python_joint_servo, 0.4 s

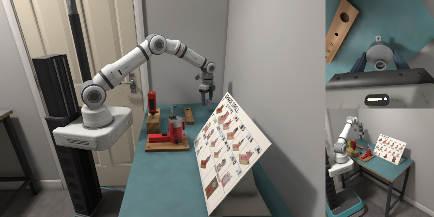R joints -40 55 67 0 58 -109, 580 444 80, 0 1 -100, 52 86 1, 65. Torso joints 535. Camera 667 -790 564, -28 88 -39, 96 28 -5
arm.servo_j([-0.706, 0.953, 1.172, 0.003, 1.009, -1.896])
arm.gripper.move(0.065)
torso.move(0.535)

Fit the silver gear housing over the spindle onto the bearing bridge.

arm.servo_j([-0.627, 0.731, 1.495, 0.000, 0.916, -1.485])
arm.gripper.move(0.052)
